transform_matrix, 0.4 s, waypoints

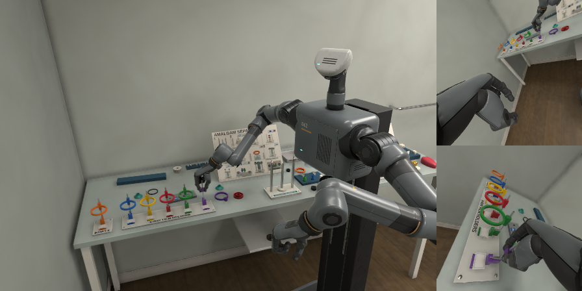R 447 -412 937, 6 8 -100, 81 -58 0, 0, tips 16 36 123, 24 56 125, 6 45 63, -14 43 56. L 468 299 1109, 0 0 -100, -59 81 0, 13, tips 17 -26 123, 25 -67 125, 6 -44 75, -13 -41 67. Base. Camera 916 868 1754, -37 -84 -40, -91 42 -4
right matrix: 0.579 0.813 0.061 0.447 0.809 -0.582 0.077 -0.412 0.098 0.005 -0.995 0.937; gripper: 0.000; thumb: 0.016 0.036 0.123; index: 0.024 0.056 0.125; middle: 0.006 0.045 0.063; ring: -0.014 0.043 0.056
left matrix: -0.810 -0.586 -0.002 0.468 -0.586 0.810 0.002 0.299 0.000 0.003 -1.000 1.109; gripper: 0.013; thumb: 0.017 -0.026 0.123; index: 0.025 -0.067 0.125; middle: 0.006 -0.044 0.075; ring: -0.013 -0.041 0.067
base: 0.000 0.000 0.000

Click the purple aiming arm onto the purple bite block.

right matrix: 0.580 0.813 0.053 0.445 0.809 -0.582 0.081 -0.415 0.097 -0.005 -0.995 0.935; thumb: 0.024 0.060 0.113; index: 0.022 0.032 0.113; ring: -0.013 0.042 0.057
left matrix: -0.810 -0.586 -0.003 0.470 -0.586 0.810 0.002 0.299 0.001 0.004 -1.000 1.108; index: 0.026 -0.067 0.125; middle: 0.006 -0.044 0.074; ring: -0.013 -0.040 0.066
base: 0.000 0.000 0.002
